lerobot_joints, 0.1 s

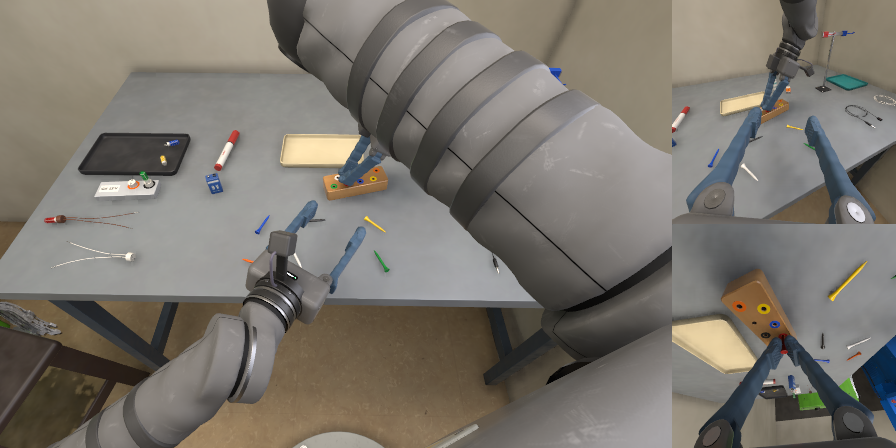R joints 102 -16 132 90 72 88 13, 587 -278 54, 19 45 -87, -92 40 0, 4. L joints 27 18 -72 126 151 60 17, 411 -168 150, 64 -73 -24, -77 -61 -19, 70. Camera 107 -38 588, 55 -25 -80, -41 -91 0
{"right_j1.pos": 101.6, "right_j2.pos": -16.4, "right_j3.pos": 131.7, "right_j4.pos": 89.6, "right_j5.pos": 72.3, "right_j6.pos": 87.9, "right_j7.pos": 13.1, "right_grip.pos": 3, "left_j1.pos": 26.7, "left_j2.pos": 18.2, "left_j3.pos": -72.2, "left_j4.pos": 126.2, "left_j5.pos": 150.5, "left_j6.pos": 60.1, "left_j7.pos": 16.7, "left_grip.pos": 57}

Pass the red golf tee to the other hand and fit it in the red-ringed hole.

{"right_j1.pos": 101.3, "right_j2.pos": -16.4, "right_j3.pos": 131.8, "right_j4.pos": 89.5, "right_j5.pos": 72.6, "right_j6.pos": 87.6, "right_j7.pos": 13.0, "right_grip.pos": 17, "left_j1.pos": 26.7, "left_j2.pos": 18.2, "left_j3.pos": -72.2, "left_j4.pos": 126.2, "left_j5.pos": 150.5, "left_j6.pos": 60.1, "left_j7.pos": 16.7, "left_grip.pos": 57}
